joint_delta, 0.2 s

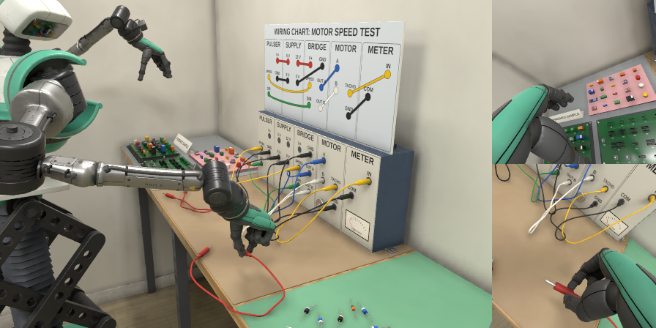R joints 111 134 -113 100 106 -51 -34, 238 -604 61, 1 15 -99, 100 -10 0, 0, tips 16 37 124, 17 58 125, 7 45 63, -11 43 56, -22 42 51. L joints 98 40 -62 108 65 -100 58, 512 113 354, 0 0 -100, -100 0 0, 96, tips 15 12 123, 21 -106 124, 4 -106 125, -13 -107 122, -28 -104 102. Torso joints 255. Base. Camera -320 -1164 510, 67 67 -31, 70 -71 -1

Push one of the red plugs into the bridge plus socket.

R453478524575434561689500t501509497i501491497m500500500r500500500l501499501 L499500500500500501500500
